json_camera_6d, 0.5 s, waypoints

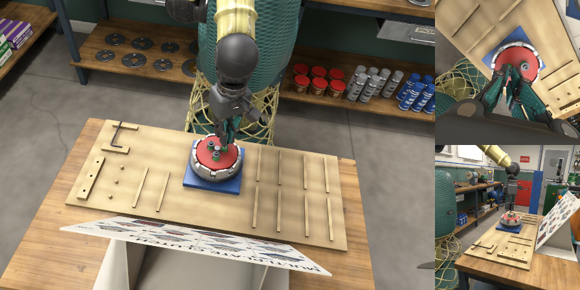R 18 -29 808, -8 62 78, -89 30 -33, 8. Camera 752, 8 -62 -78
{"arm": {"position": [0.018, -0.029, 0.808], "rotation": [0.439, 0.726, -0.529, -0.895, 0.299, -0.332], "gripper": 0.008}}

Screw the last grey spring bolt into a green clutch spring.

{"arm": {"position": [0.018, -0.023, 0.814], "rotation": [0.439, 0.726, -0.529, -0.895, 0.299, -0.332], "gripper": 0.000}}
